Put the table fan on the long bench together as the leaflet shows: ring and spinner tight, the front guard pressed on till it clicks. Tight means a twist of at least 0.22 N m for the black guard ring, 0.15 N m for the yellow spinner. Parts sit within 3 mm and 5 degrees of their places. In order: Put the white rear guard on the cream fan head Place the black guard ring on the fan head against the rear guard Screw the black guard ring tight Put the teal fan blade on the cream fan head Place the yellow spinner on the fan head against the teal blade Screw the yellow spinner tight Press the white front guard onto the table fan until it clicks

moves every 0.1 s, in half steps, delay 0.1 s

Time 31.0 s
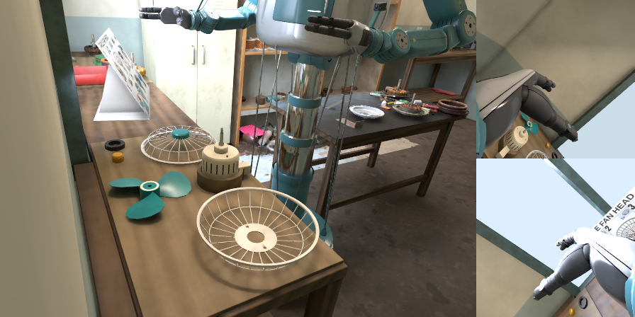C527 R438517525487491401401504513096t515488623i521606624m504606625e516516622 L541512449403492523522511597096t515512623i521394624m504394625e652513500

hold
B502503498
B506510492
B512519483
B518529475
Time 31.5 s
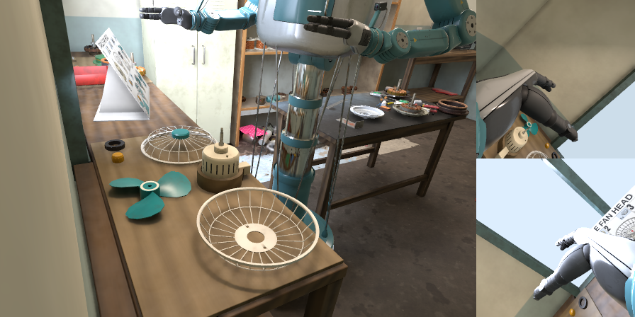C527 R438517525485491402401504515096t515488623i521606624m504606625e518516620 L540512447403492525524511596096t515512623i521394624m504394625e652513497

B524537468
B529544462
B533549457
B535552454
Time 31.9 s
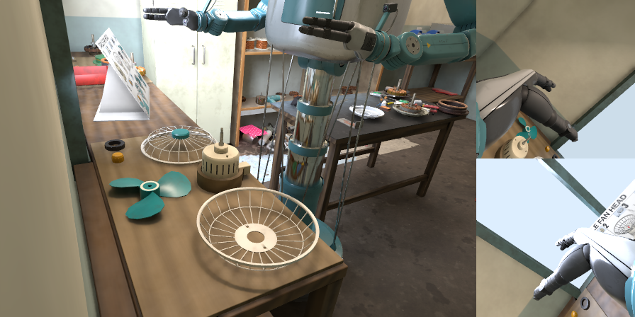C527 R443517518475491404403504525096t515488623i521606624m504606625e530516607 L536512431407492535534511594096t515512623i521394624m504394625e653513472

B536554453
B536554453
B535552454
B533549456
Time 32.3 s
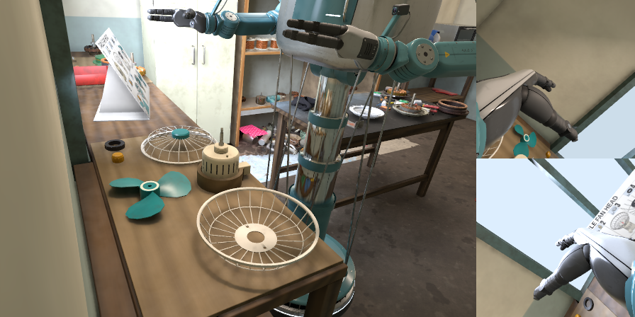C527 R448517508461491408408504538096t515488623i521606624m504606625e546516585 L527512408412492548547511588096t515512623i521394624m504394625e649513433

B530545461
B525538467
B520530473
B514522480
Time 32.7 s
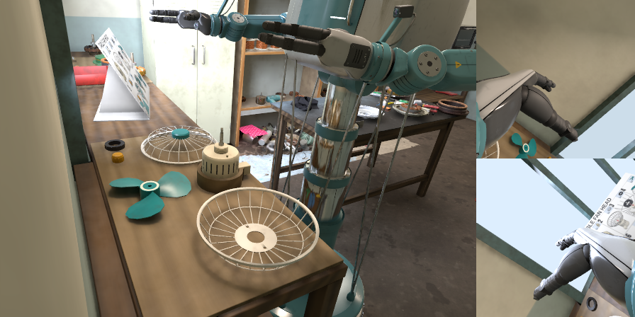C527 R450517500451491413413504549096t515488623i521606624m504606625e557516564 L518512392418491557556511582096t515512623i521394624m504394625e641513401

B508513489
hold
hold
hold
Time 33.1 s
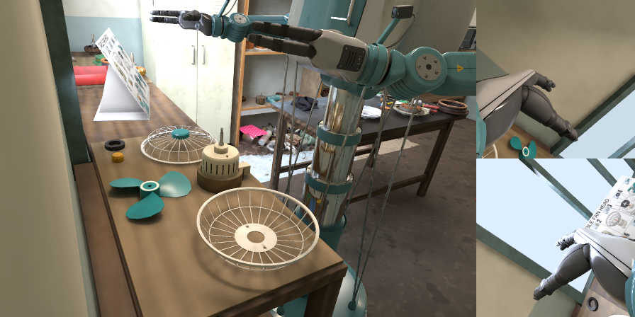C527 R450517498449491415414504551096t515488623i521606624m504606625e560516557 L515512388420492560559511580096t515512623i521394624m504394625e637513391

hold
hold
hold
hold
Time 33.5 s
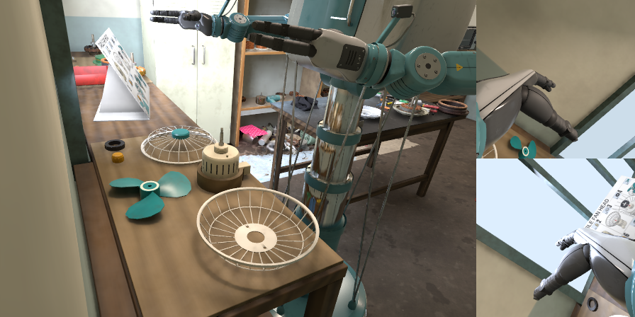C527 R450517499449491415414504551096t515488623i521606624m504606625e560516557 L515512388420492560559511580096t515512623i521394624m504394625e637513392

hold
R500504500e500504500 L500504500
R500512500e502512498 L500512500e501510494
R500524500e501524496 L500524500e500518490
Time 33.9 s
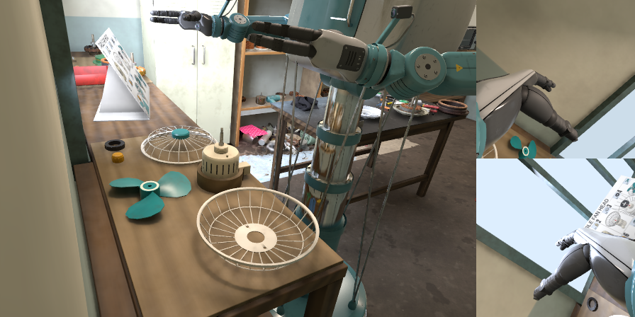C527 R450517499449491415414504551096t515488623i521606624m504606625e560516557 L515513388420492559559511580096t515512623i521394624m504394625e637513392

R500534500e501534496 L500534500e500528490
R500542500e498538502 L500542498e500536492
R500550500e494538509 L500550500e499540494
R500556500e489536514 L500554500e497540494
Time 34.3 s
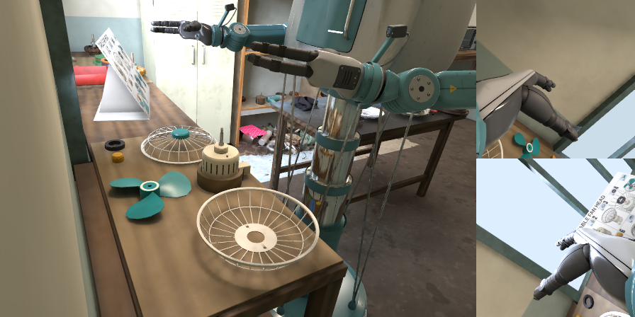C527 R450525499449491415414504551096t515488623i521606624m504606625e560522557 L515520388420492560559511580096t515512623i521394624m504394625e637519390

R500552500e493536507 L500550500e499540494
R500544500e498538502 L498544500e499538494
R500540500e498538500 L500542500e499538496
R500540500e500538500 L500540500e501538496
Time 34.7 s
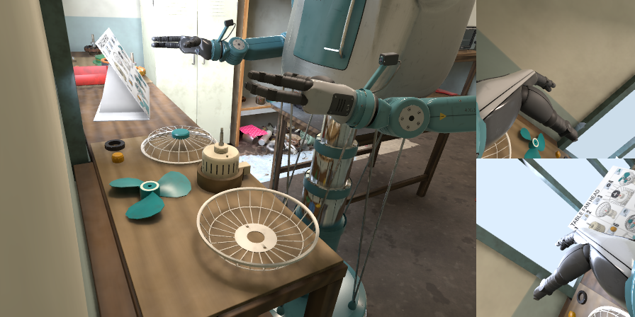C527 R450536499449491415414504551096t515488623i521606624m504606625e559530559 L515531388420492559559511580096t515512623i521394624m504394625e637527389

R500542500e498538500 L500542500e501538496
R498542500e500538500 L500540500e501538496
R500542500e498538502 L500542500e499538496
R500544500e496538503 L500544500e499538496
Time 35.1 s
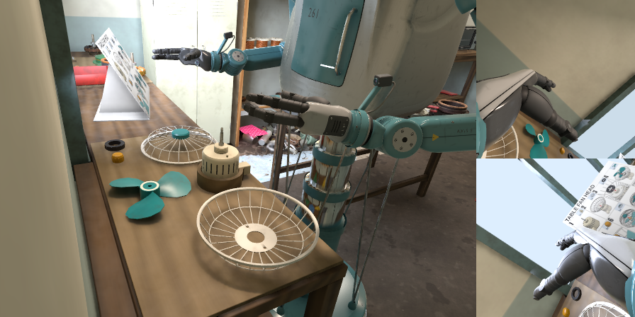C527 R450545499449491415414504551096t515488623i521606624m504606625e559538559 L515540388420492560559511580096t515512623i521394624m504394625e637535388

R500542500e498538502 L500542500e499538496
R500542500e498538500 L500542500e499538496
R500542500e498536502 L500544500e499538494
R500542500e496536503 L500542500e499536494
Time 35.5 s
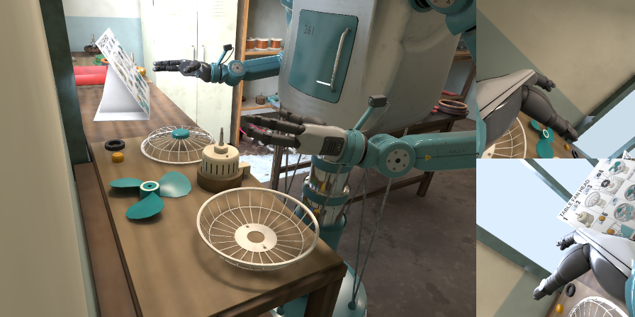C527 R450554499449491415414504551096t515488623i521606624m504606625e558546559 L515549388420492560559511580096t515512623i521394624m504394625e637543387

R500544500e496534503 L500544500e499536496
R500542500e496534503 L500542500e499536496
R500540500e496534503 L500540500e499536494
R500540500e498534502 L500538500e501534494
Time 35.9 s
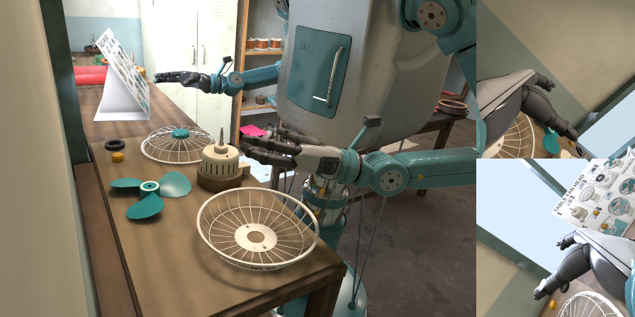C527 R450563499449491415414504551096t515488623i521606624m504606625e557553560 L515558388420492560559511580096t515512623i521394624m504394625e637551386

R500540500e496534503 L500540500e499534494
R500536500e498534500 L500538500e498534492
R500530500e502534498 L500530500e500532492
R500522500e504528497 L500520500e501524494
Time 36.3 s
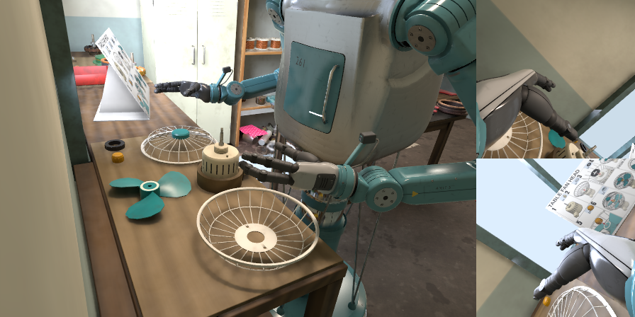C527 R450571499449491415414504551096t515488623i521606624m504606625e557561560 L515566388420492560559511580096t515512623i521394624m504394625e636558385

L500512500e501512494
Le499502496
hold
L500502500
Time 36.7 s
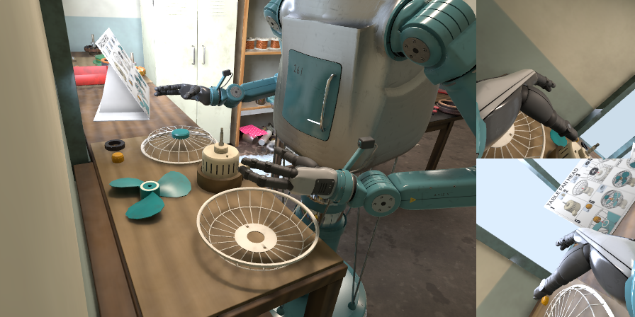C527 R450572499449491415414504551096t515488623i521606624m504606625e558564559 L515568388420492560559511580096t515512623i521394624m504394625e637561383

hold
hold
R503500493502496502500t500506501i500494501m500494500 L502500498498502500500t500494501i500506501m500506500
R509496484507490507500t500511501i500489501m500488500 L503500493493504503500t500489501i500511501m500512500
R515492473514484511500t500511501i500488501m500488500 L503498485487508505500t500489501i500512501m500512500
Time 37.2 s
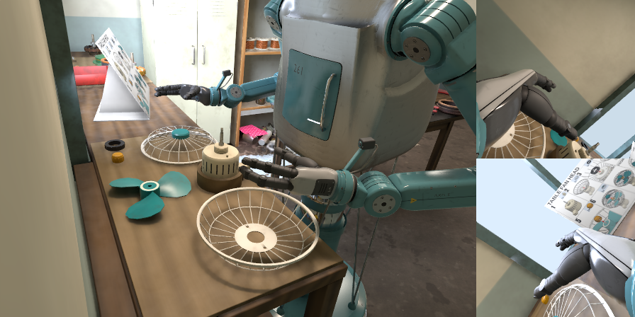C527 R451573498451492413413502549095t515492624i521601625m504603625e557564560 L515568388421492560559512580096t515509624i521399625m504397625e637561383

R519490462521478514500t500512500i500488500m500488500 L504498481483510507500t500488500i500512500m500512500
R522486455524474518500t500512500i500489500m500488500 L504498477479512508500t500488500i500511500m500512500
R524486455524472520500t500512500i500489500m500488500 L504498479479514508500t500488500i500511500m500512500
R526486454522472518500t500512500i500489500m500488500 L506498478479514508500t500488500i500511500m500512500
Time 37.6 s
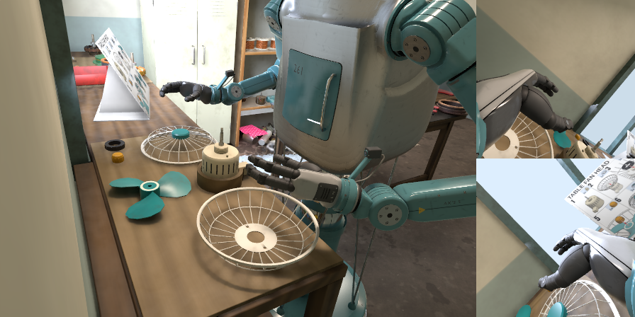C527 R455570489466501406407485534064t515507624i521586626m504587625e550560568 L516567384426496567564526572064t515493624i521414626m504413625e635557373

R525486452522472518500t500511500i500489500m500488500 L506498478480512510500t500489500i500511500m500512500
R523484453524474518500t500510500i500488500m500488500 L506498477480512510500t500490500i500512500m500512500
R523484453524474520500t500509500i500494500m500493500 L506498477479512508500t500491500i500506500m500505500
R523484453524472518500t500508500i500494500m500495500 L506498477479512508500t500497500i500504500m500504500
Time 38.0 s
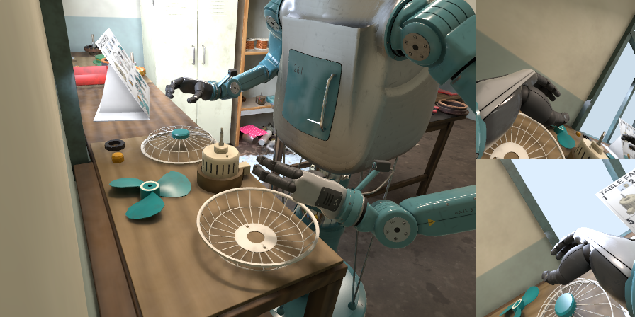C527 R461568479483514402406469512037t515520625i521572626m504572625e540556574 L518567380433502574568541561037t515480625i521428626m504428625e631552364

R523484453524472518500t500503500m500497500 L504498479479512508500t500497500
R523484453524472518500t500499500i500498500m500499500 L504498479479514508500i500503499
R525484450524472518500t500504499i500496499m500497499 L506496478479514508500t500494499i500505499m500503499
R525484450524472518500t500502500i500499500m500499500 L506496478480512510500t500499500i501500500m500501500
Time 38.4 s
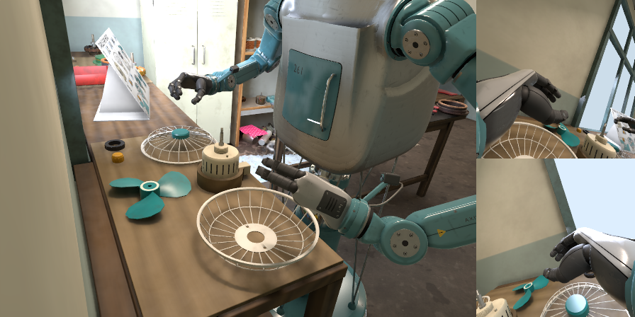C527 R467565469500530405411457486029t515524625i521568626m504568625e529553576 L519567375440510579570553547030t515476625i521432625m504431625e628548357

R525484450522474520500t500504499i500497499 L504496479480512510500i500498500m500499500
R521488451522474520500t500500501i500501500 L504498479479512508500m500499500
R516490448524472518500 L506498478479514508500
R514492448524472518500t500499500 L506498478479514508500
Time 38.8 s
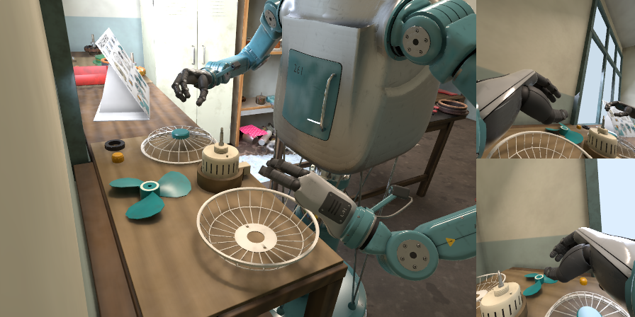C527 R472563458513547413422450462025t515527624i521566625m504567625e517552575 L520567371446518582570564532030t515475624i521431625m504431625e624545352

R514492446524474518500 L504496477479512508500
R516490446524474518500 L506496478479512508500
R518486446524472518500 L506496478479512508500
R522482447524472518500 L506496478479512508500
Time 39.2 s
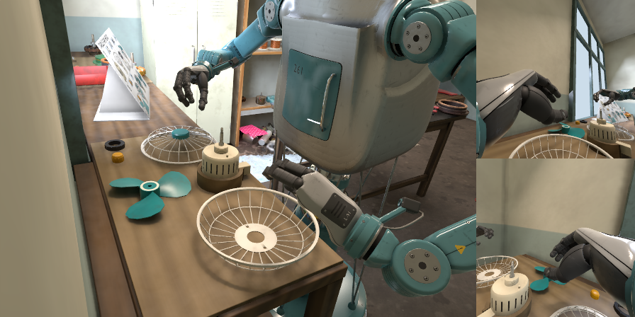C527 R475562447521564426438450439025t515526624i521567625m504567625e499550569 L522566366452527584567572515030t515476625i521430625m504431625e620543349

R528480446524472518500 L504496479479514508500
R534478446522472518500 L506498480479514508500
R539476450522472518500 L506498478480512510500
R542476453524472518500 L506496478480512510500
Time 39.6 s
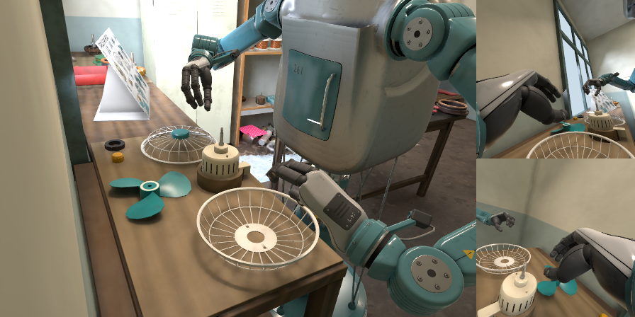C527 R481558437525578443459455421026t515526624i521567625m504567625e484550556 L523566362458537583563578497030t515476625i521430625m504431625e616542346

R542478455524474518500 L504496481479512508500
R538480454524474518500 L504498481479514508500
R533482451524472518500 L506500480477514508500
R531484447524472518500 L506500478479512508500
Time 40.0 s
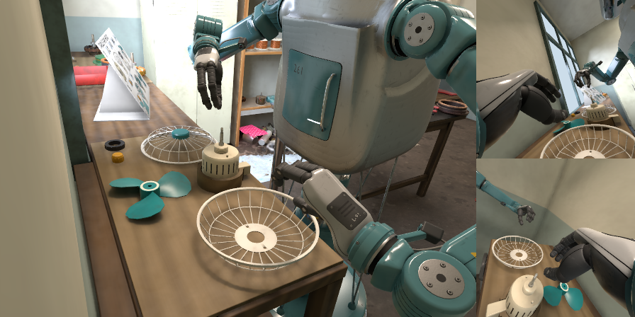C527 R490554428523590463481467408026t515526624i521567625m504567625e472550536 L524566357463547580556580480030t515476625i521430625m504431625e612542345

R531486447522474518500 L506500478479512508500
R531486447522474518500 L506500480479512508500
R529486448524474518500 L506502480479512508500
R531490447524472520500 L506506480479514508500
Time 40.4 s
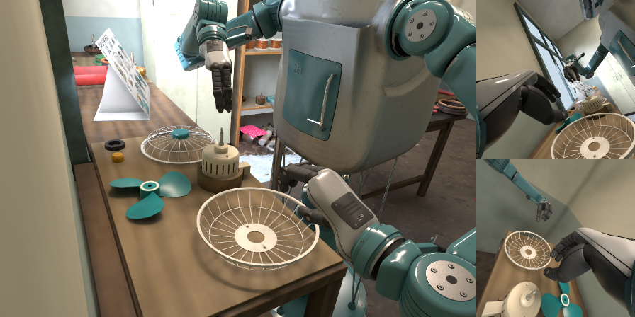C527 R495552417516597483503483402026t515526624i521567625m504567625e464543513 L526566353466556576549579463030t515476625i521430625m504431625e608541343

R531494447522472520500 L506508480479514508500
R531502449522474518500 L506510480479512508500
R531514449524474518500 L505512483479512508500
R529540452521476516500 L505524483479512508500
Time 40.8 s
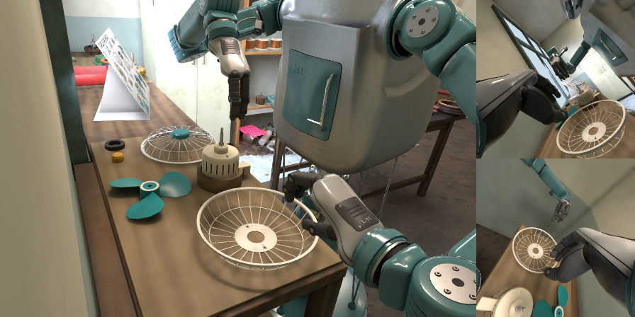C527 R501552407504600503524502403026t515526624i521567625m504567625e464533491 L527568348469565569539575447030t515476625i521430625m504431625e603541342

R525570459517480513500 L505538483479512508500
R515592475510486510500 L504552487485510507500
R506602491 L501560494
R502592498 L502558498
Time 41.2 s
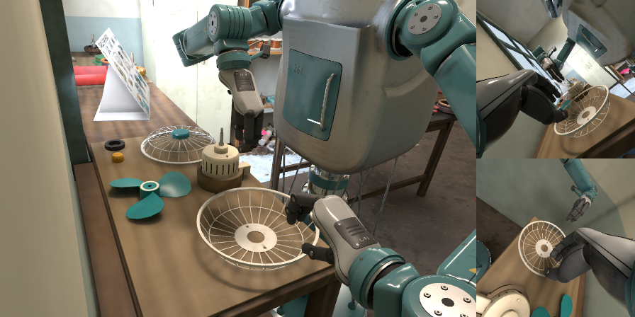C527 R505567400494599515536516408026t515526624i521567625m504567625e470533478 L528577345471571564531570436030t515476625i521430625m504431625e598543342

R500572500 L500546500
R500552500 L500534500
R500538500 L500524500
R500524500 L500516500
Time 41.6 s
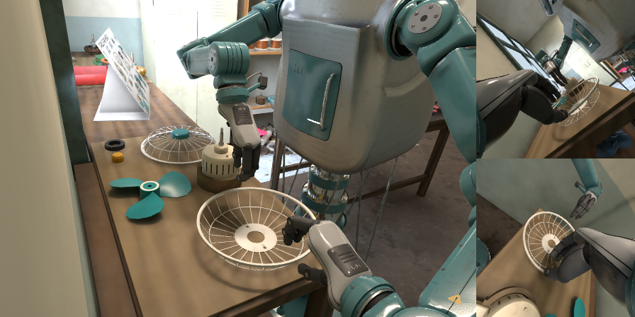C527 R505581400494599515536516408026t515526624i521567625m504567625e472541480 L528586345470571564531570436030t515476625i521430625m504431625e593548344

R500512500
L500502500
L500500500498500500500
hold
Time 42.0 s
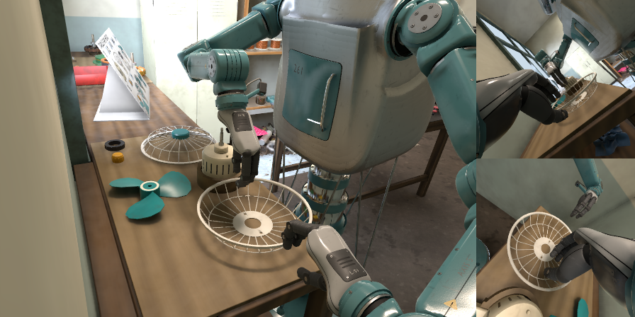C527 R505584400494599514536515408026t515526624i521567625m504567625e473543481 L528588345471571563531570435030t515476625i521430625m504431625e592548344

hold
R506500511500508500500 L491500506498506498500
R510500520500516500500 L478500514495514497500
R514500532500522500500 L468498523491524498500
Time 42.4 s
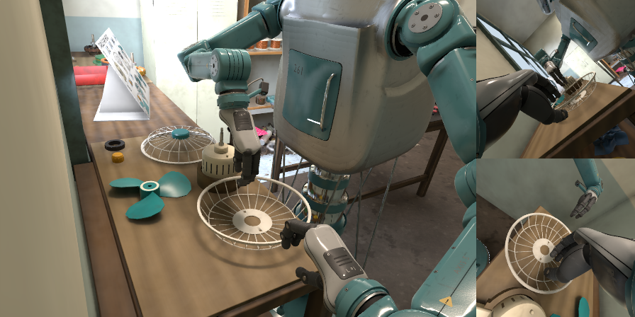C527 R506584401495599514532515407026t515526624i521567625m504567625e473543482 L527588346473573563529569433030t515476625i521430625m504431625e592548344

R517500537500526500500 L462496526489528498500
R517500535500524500500 L466496523491524498500
R513500526500520500500 L473498517493518497500
R510500518502514500500 L480498514495514497500
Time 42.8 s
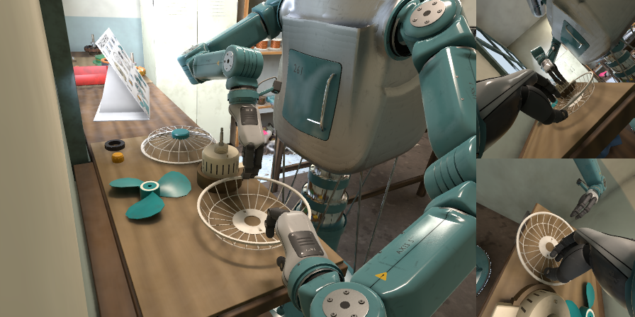C527 R509584408497599515516515402026t515526624i521567625m504567625e472546487 L521588351485577562518564425030t515476625i521430625m504431625e581548344

R507500513502508500500 L487498509496510499500
R503500507500504500500 L493500505
R501500504500502500500
hold
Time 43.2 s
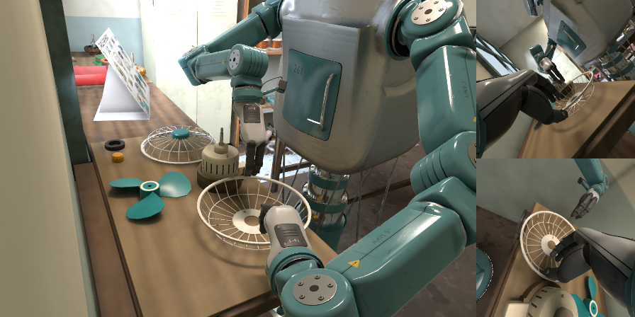C527 R511584411498599515510515402026t515526624i521567625m504567625e472547488 L518587353489579561513562423030t515476625i521430625m504431625e576548345

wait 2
R502500508 L500500508500502500500
R501500516 L499500516
R499502516500502500500 L497500517
R500500512 L498500511
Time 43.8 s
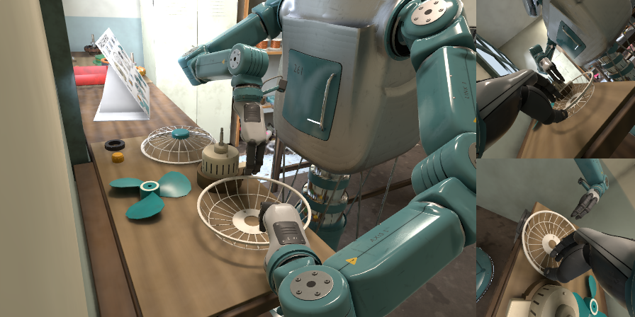C527 R511584412498599515510516402026t515526624i521567625m504567625e472547489 L518588354490579561513562422030t515476625i521430625m504431625e577548345

R502500508 L499500506
R501500504
L500500502
hold
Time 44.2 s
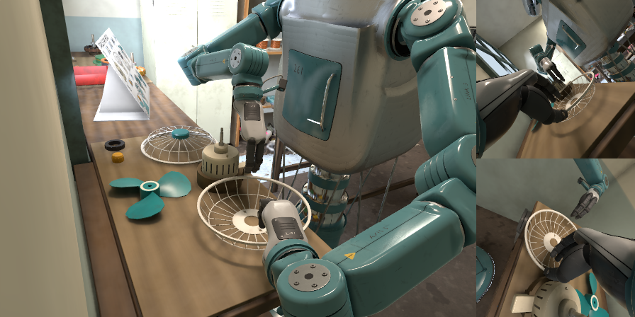C527 R511584414498599515509516402026t515526624i521567625m504567625e471548491 L518588356490579561513562422030t515476625i521430625m504431625e578549345

hold
R498508502t500502500i500498500m500497500e496496503 L499506504
R498518502i500499500m500499500 L498514511
R499530504t501509498i500495499m500497499 L496524519
R499536506t500501500i500499500m500499500 L494528523
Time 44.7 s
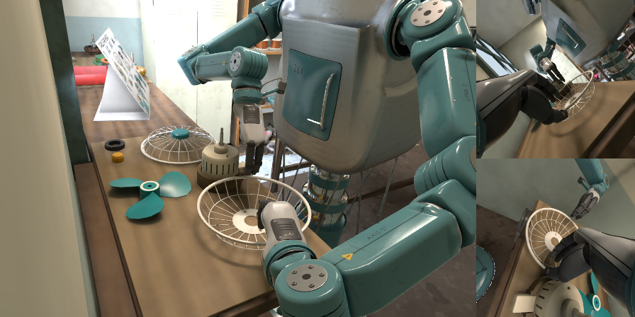C527 R511586415498599516509516402022t515528624i521566625m504566625e471548492 L518590358490579561513562422030t515476625i521430625m504431625e578549345

R499534506t500506499i500496499m500497499 L496526521
R499526504t499498501i500501500m500500501 L497520515
R498518502t500501500i500499500m500499500 L498516511
R500512502t500497501i500502501m500501500 L497510507
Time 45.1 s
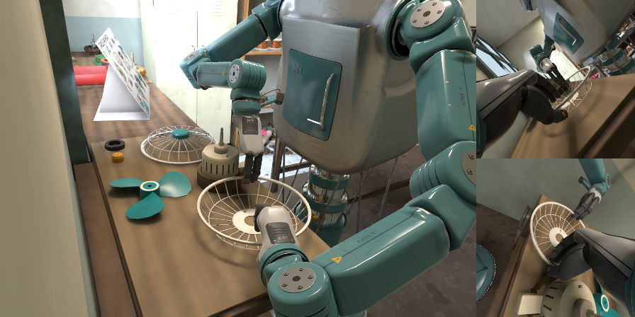C527 R511593416498599516509516402016t515532624i521563625m504564625e472551494 L517594362490579561513562423030t515476625i521430625m504431625e578552347

R500508502i500501501 L499506504
R500504500 L500504502
hold
hold
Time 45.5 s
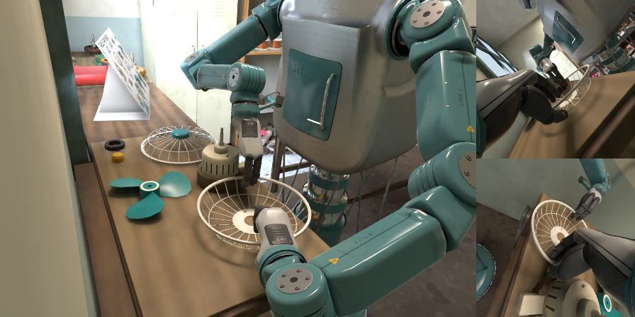C527 R510594416498599516509516402019t515530624i521564626m504565625e473552495 L517596362490579561513562422030t515476625i521430625m504431625e578553348

R500500500
hold
Rt500503500i500496500m500498500 Lt500496500i500501500m500502500
Rt500505500i500494500m500496500 Lt500494500i500507500m500508500
Ri500494500 Li500511501m500510501
Rt500505500i500494500m500496500 Lt500495500m500505500
Rt500504500i500494500m500496500 Lt500496500i500505500m500504500
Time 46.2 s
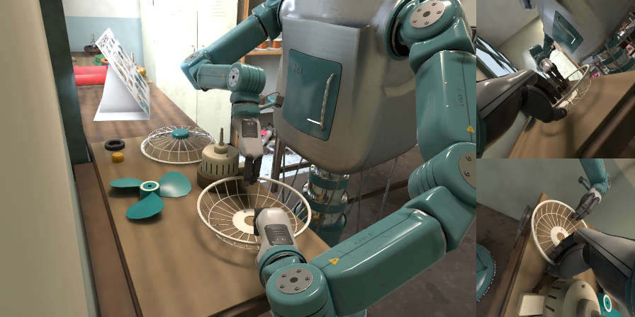C527 R511594416498599515509516402011t515534624i521559626m504561625e473552495 L517596362490579561513562422019t515471625i521436626m504437625e578553348

Rt500504500i500494499m500496500 Lt500495500
Rt500504500i500494499m500496500 Lt500498499i500503499
Rt499500500i500499499m500496500 Lt500494498i500505498m500503499
Rm500496500 Lt500499500i500500499m500501500
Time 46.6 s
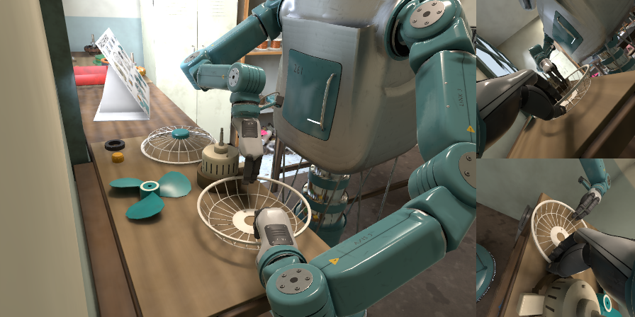C527 R510594416498599515509516402004t515537625i521555626m504557625e473552495 L517596362490579561513562422010t515466624i521442625m504441625e578553348

Rt500500499m500495500 Li500498501
Rt501506498i500496499m500500499 Li500497501m500499500
Rt501511497i499493499m500500499
Rt501515495i499491497m500499498
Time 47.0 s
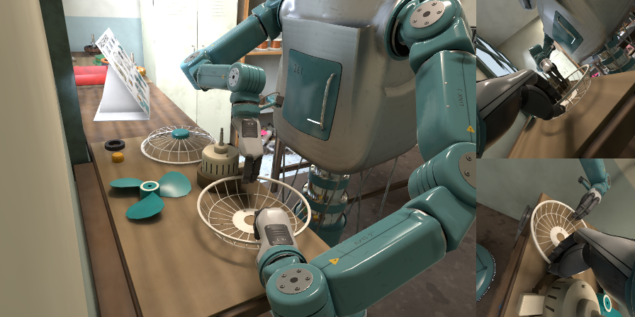C527 R511594416498599515509516402003t515536625i521554625m504554626e473552495 L517596362490579561513562422008t515465624i521442625m504442625e578553348

Rt501514496m500497499
Rm500497498
L500498500
R500498500 L500496500
R500490500 L500490500
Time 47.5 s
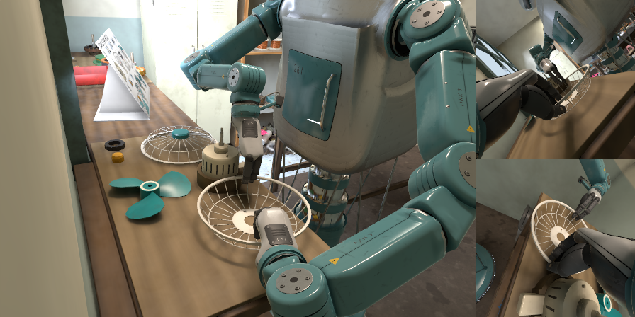C527 R510594416498599515509516402001t515538625i521554626m504555625e473552495 L517596362490579561513562422008t515465624i521442625m504442625e578553348

R500482500 L500482500
R500476500 L500476500
R500472500 L500474500
R500474500 L500476500t499499500
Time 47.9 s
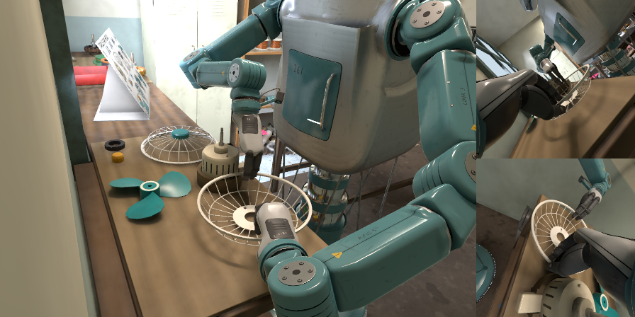C527 R510591416498599515509516402001t515538625i521554626m504555624e472550494 L517593362490579561513562422009t515465625i521442625m504442625e579552347

R500482500 L500482500
R500490500 L500488500
R500494498
Lt500498499
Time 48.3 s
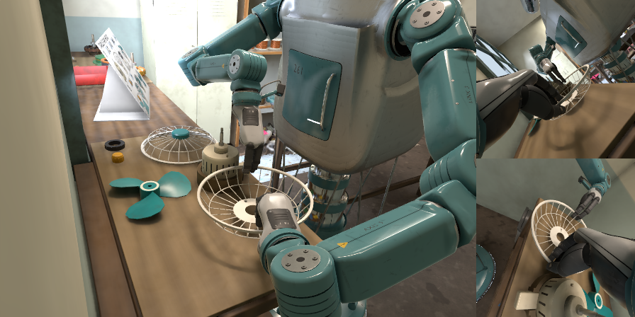C527 R510587416498599515509516402001t515538625i521554626m504555624e471549493 L517589362490579561513562422009t515465625i521442625m504442625e581550346

hold
hold
hold
R500476500 L500476500
R500450500 L500450500
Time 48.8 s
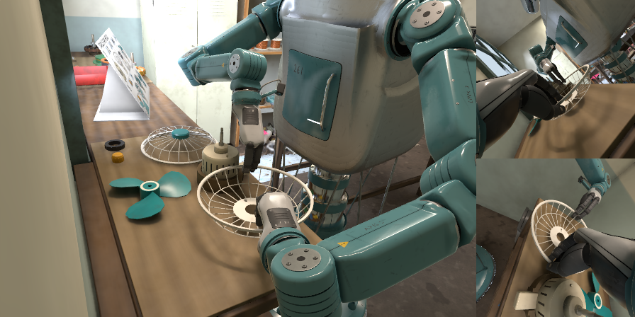C527 R510587416498599515509516402001t515538625i521554626m504555624e471549493 L517588362490579561513562422008t515465624i521442625m504442625e581550346

R502430500 L500428500
R502422500 L500420502t501499500
R498412500 L500410502
R497408505500500502500 L499406504
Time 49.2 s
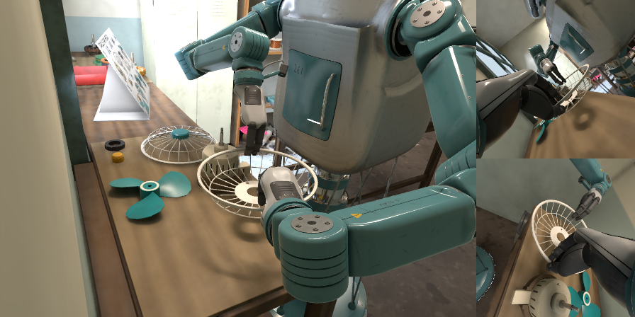C527 R511574416498599515509515402001t515538625i521554626m504555624e469543490 L517575362490579561513561422008t515465624i521442625m504442625e584546343

R490414520 L490412520500500502500t500498500
R479426541500500500500 L479426541
R467452561t501512496i499490496m500498500 L467452563500500500500e484506503
R458478577500500500500e470488579 L458478577
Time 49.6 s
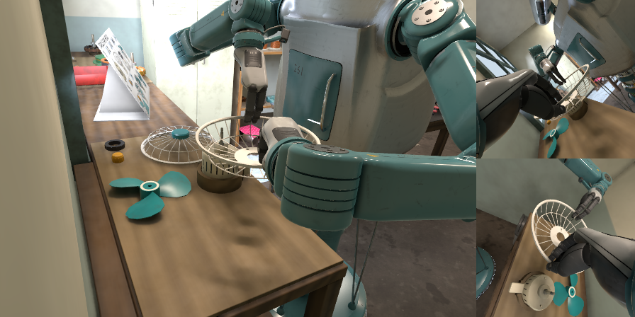C527 R508556420498599515509515402001t515538625i521554626m504555624e465534489 L515557367489579560512561422008t515465625i521442625m504442625e585541340

R453494584 L455494584
R454498586 L456498586
R456500586 L457500584
R457504582 L457500582
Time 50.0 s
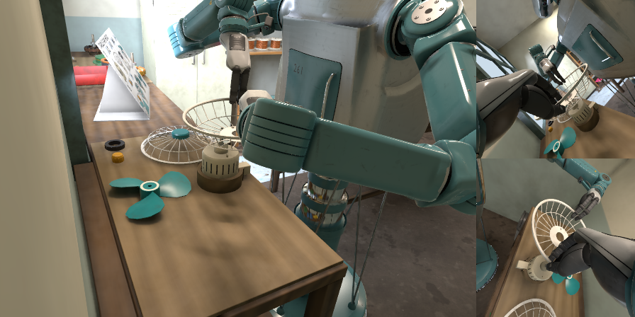C527 R500553437498599514509514401001t515538625i521553625m504555625e460533507 L506554384490579560513561422008t515465625i521442625m504442625e579544342

R461510573 L461506573
R469518559 L471516559t499499499
R480534534 L482534534
R492548514 L494548511
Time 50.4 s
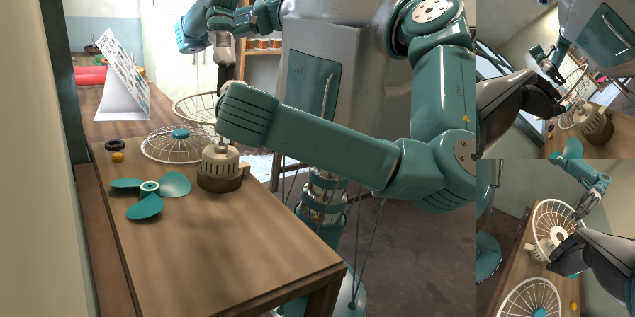C527 R492554452498599514509514401001t515538625i521553625m504555625e461533528 L498556399490579560513561422008t515464624i521442625m504442625e571548346

R498548502 L500548500
R500540500 L502540498
R500530500 L500528498
R500520500 L500520500
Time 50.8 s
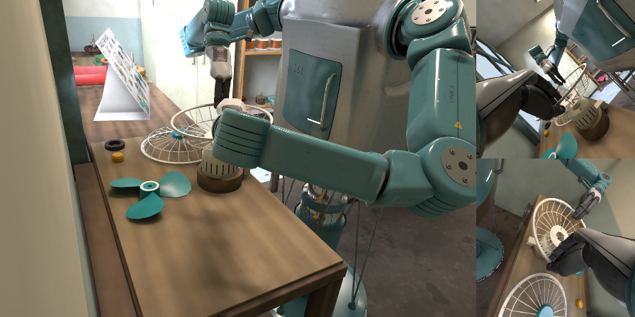C527 R491564454498599515509515402001t515538625i521553625m504555625e465538534 L498565401490579561513561422008t515464624i521442625m504442625e572551348

R500512500 L500512500
L500506500
hold
Lt501500500
